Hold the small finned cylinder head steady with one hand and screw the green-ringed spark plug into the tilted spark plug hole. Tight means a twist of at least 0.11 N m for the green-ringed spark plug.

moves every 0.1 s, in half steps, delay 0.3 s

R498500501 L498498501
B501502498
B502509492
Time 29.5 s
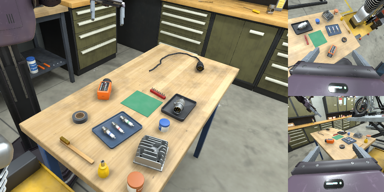C537 R374592385593514534534503406110e256600412 L467568461506576435408479467110e419539564

B504518483
B506527475
B509535467
B511542461
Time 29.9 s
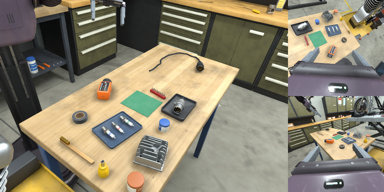C537 R374592385594514533532503405110e257600413 L468567459506576435408479468110e422539564

B513548455
B514553450
B515557446
B516560443
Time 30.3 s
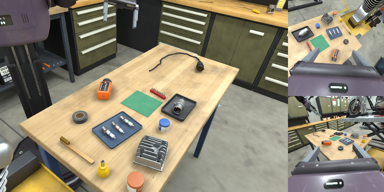C537 R382592390597514521520503402110e269600434 L485568452497576435404479480110e452539561

R501498502 B517561442
B518561442
B517560442
B516558444
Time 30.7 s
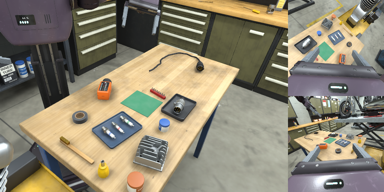C537 R393592396599514504503503400110e289600458 L505568439486576436402479497110e491539552

B515555448
B513550453
B511544459
B510537465
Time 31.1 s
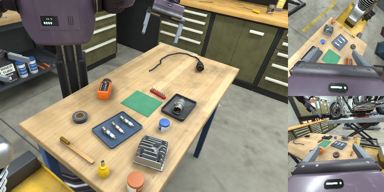C537 R404592398598514487486503401110e312600477 L522568422475576440403479513110e528539535

B508529472
B505521480
B502513488
hold
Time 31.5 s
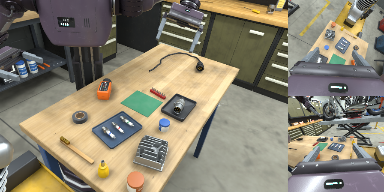C537 R412592399596514476475503403110e329600488 L532568409469576443405479524110e549539522

hold
L495498503
hold
hold
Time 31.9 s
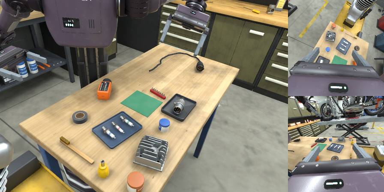C537 R413592399596514474473503404110e333600490 L533568407467576443406479526110e554539519

hold
hold
hold
hold
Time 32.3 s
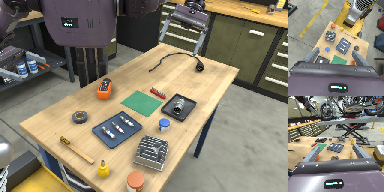C537 R413592399596514474473503404110e332600490 L533568407468576443406479526110e553539519

R508504498501502502460
R521510492502504503460
R539518484503506510460
R557526475505508513500
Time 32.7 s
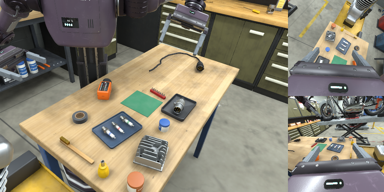C537 R414593399595514474473503404110e332600489 L533568407468576443406479526110e553539519

R574534468507512517460
R583540463508514518460
R585540463508514518466e527540416
R584542464510514520500e545546415
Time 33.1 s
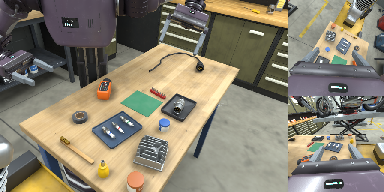C537 R424597395593522470468504405074e332602484 L533568407468576443406479526110e553539519

R585540471510514520500e560544420
R586540480510514520500e569542431
R585540498510514520500e575540451
R584542516510516520500
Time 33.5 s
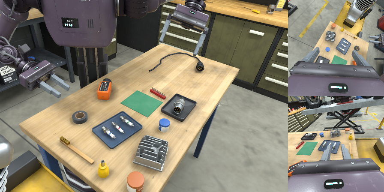C537 R445608385584539462457506410033e341612462 L533568407468576443406479526110e553539519

R583540530507516519500
R582540540507514519500
R579540544510514520500
R579540544511514519500
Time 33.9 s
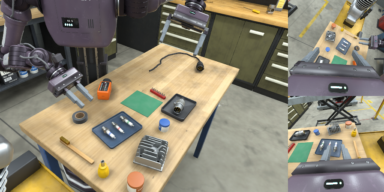C537 R462616386574552457448505415033e353618455 L533568407468576443406479526110e553539520

R571538542510512517500
R558534535506510515500
R540522525504508511500
R524512516
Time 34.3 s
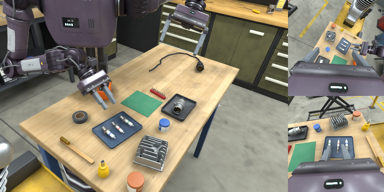C537 R481626396559566455438502422033e367620444 L533568407468576443406479526110e553539519

R511504510501502502500
hold
hold
hold
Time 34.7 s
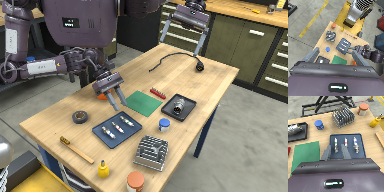C537 R488630399554571454435500424033e372618434 L533568407468576443406479526110e553539520

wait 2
R498498504
R496498505
R495498503
hold
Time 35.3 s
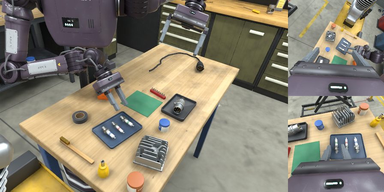C537 R488630399554571454435500424033e373618434 L533568407468576443406479526110e553539520

hold
R502504499
R504514495
R508526490
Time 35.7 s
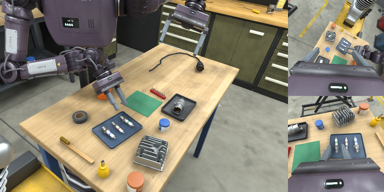C537 R488629400554571454435500424033e372618434 L533568407468576443406479526110e553539520

R513534487
R514538489e510500497
R511538491
R506532494500500500500
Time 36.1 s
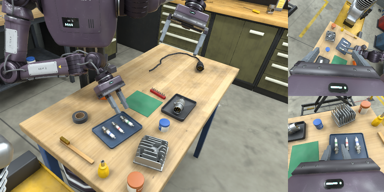C537 R490635397553571454435500424033e373617433 L533568407468576443406479526110e553539520

R502522496
R502514499
R500508500
R499502503
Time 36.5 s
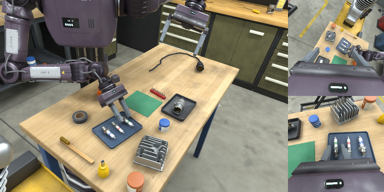C537 R492642396553571454435500424033e374617432 L533568407468576443406479526110e553539520

hold
hold
R498498501500500500467
hold
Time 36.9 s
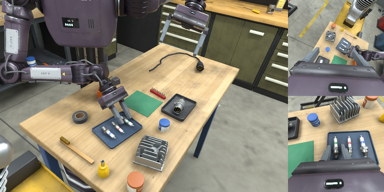C537 R492643395553571454435500424033e374617432 L533568407468576443406479526110e553539520

hold
hold
hold
hold
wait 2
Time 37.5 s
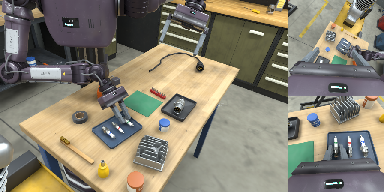C537 R492643395553571454435500424022e374617432 L533568407468576443406479526110e553539520

R497486502 L492502498501500502460
R497472502 L484506489501502506460
R496454498497496499500 L471514478505506513460
R493440492496492498500 L460522468508506518500
R488436484491486493500 L449530458509508523460
R481440476488480491500e498518543 L444530452509508527460
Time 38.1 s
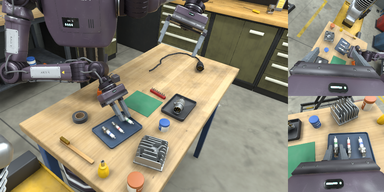C537 R492638395554570454435499424022e374617433 L530570405462575446408473527100e556539516

R477446469485474490500 L441530451512508528460
R473454467484470489500 L442530453511510526467
R471458463481468488500 L442532453509510527500
R472460465481468488500 L444530452509508527500
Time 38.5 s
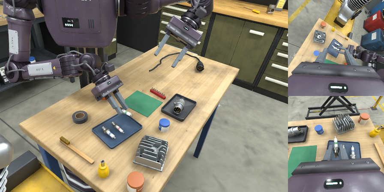C537 R489625390564564457447496415022e374621441 L518577394445570455416454530043e564541501

R472460468483468487500 L444528452511508526500
R471458466483468487500 L444530452511508526500
R471458466481468488500 L443530455509508527500
R472458468482466490500 L443526462508508525500
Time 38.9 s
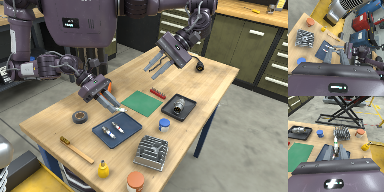C537 R483616382579551466468488406022e372620441 L506584383429561465430435531024e569546484

R470458469484466489500e487476454 L443524471508506521500
R470458469483468487500 L444522480507506519500
R472462472484472489500 L448518487505504516500
R477466477485476490500 L454516493504504511500
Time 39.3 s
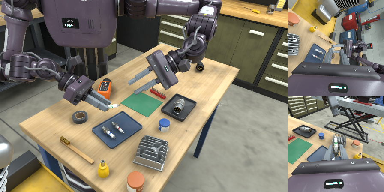C537 R477607374590541482491477403022e367615432 L494590374416548474446421529024e570552469

R484476484489484493500 L467510496502502508500
R488484491495490496500e489482478 L481504500
Re491488485 L490500503
R497496502499498498500 L495498503500500500500
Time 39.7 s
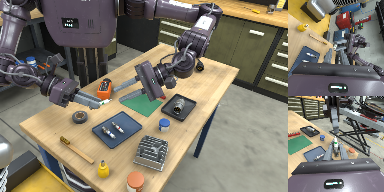C537 R472601369594533493505467406022e365611425 L485594371411541478454416528024e569556463

hold
hold
hold
hold
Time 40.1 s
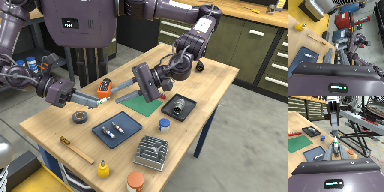C537 R472600368595531496508466406022e364609422 L484595371411540478455415527024e569557462

L496496505
hold
hold
hold
L492500502
